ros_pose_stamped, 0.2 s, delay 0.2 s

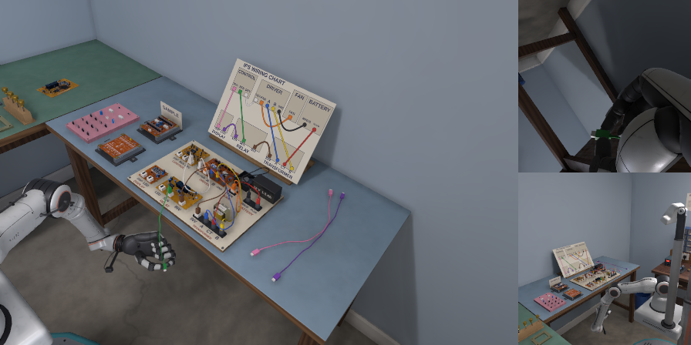R 590 -21 547, -11 -96 25, 94 -18 -30, 0, tips 24 51 154, 26 81 156, 9 62 104, -14 57 93, -30 56 84. Base. Camera 136 -671 1719, 62 42 -66, 63 -77 11
pose: {position: {x: 0.5897, y: -0.0215, z: 0.5474}, orientation: {x: 0.388, y: 0.474, z: -0.664, w: 0.430}}
gripper: {position: 0.0000}
thumb: {thumb_x: 0.0244, thumb_y: 0.0507, thumb_z: 0.1541}
index: {index_x: 0.0261, index_y: 0.0809, index_z: 0.1564}
middle: {middle_x: 0.0088, middle_y: 0.0619, middle_z: 0.1037}
ring: {ring_x: -0.0137, ring_y: 0.0574, ring_z: 0.0927}
little: {little_x: -0.0302, little_y: 0.0557, little_z: 0.0837}
base: {forward: 0.0000, left: 0.0000, turn_left: 0.000}

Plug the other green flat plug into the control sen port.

gripper: {position: 0.0005}
thumb: {thumb_x: 0.0258, thumb_y: 0.0635, thumb_z: 0.1485}
index: {index_x: 0.0282, index_y: 0.0682, index_z: 0.1505}
middle: {middle_x: 0.0089, middle_y: 0.0620, middle_z: 0.0961}
ring: {ring_x: -0.0142, ring_y: 0.0574, ring_z: 0.0858}
little: {little_x: -0.0290, little_y: 0.0572, little_z: 0.0786}
